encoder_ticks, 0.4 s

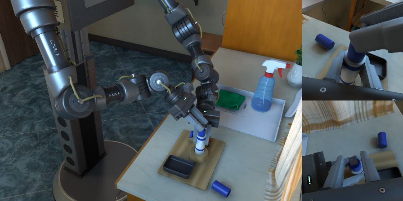R joints 30 16 -77 95 40 -65 -146, 566 -54 171, 78 8 -62, 10 -99 0, 30. L joints 38 10 -70 52 -19 17 -150, 572 -60 104, 31 -88 -36, -94 -34 0, 31. Torso joints 846. Base. Camera 846 -818 827, -44 69 -57, 84 54 0
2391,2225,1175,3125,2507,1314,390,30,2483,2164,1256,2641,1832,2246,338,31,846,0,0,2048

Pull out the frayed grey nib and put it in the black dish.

2390,2220,1185,3115,2490,1315,397,0,2483,2164,1256,2640,1832,2248,338,0,846,0,0,2048
